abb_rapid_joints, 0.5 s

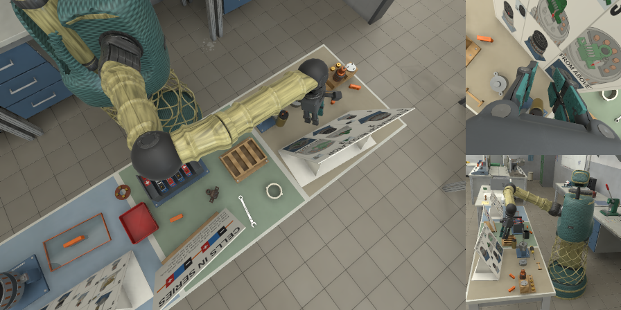R joints 138 57 44 102 96 70 70, 788 -440 206, 34 -11 -94, -52 -85 -9, 32. Torso joints 494. Base. Camera 451 -812 960, 3 30 -95, 100 -7 1
MoveAbsJ [138.1,57.4,44.1,101.9,95.9,70.2,69.6], vmax, fine, tool0;
g_MoveTo 31.8;
Set_torso [494.4];
Set_base [0.0,0.0,0.0];

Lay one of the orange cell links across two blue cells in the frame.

MoveAbsJ [138.4,57.8,44.0,102.1,95.7,70.3,69.5], vmax, fine, tool0;
Set_base [71.9,7.4,12.1];
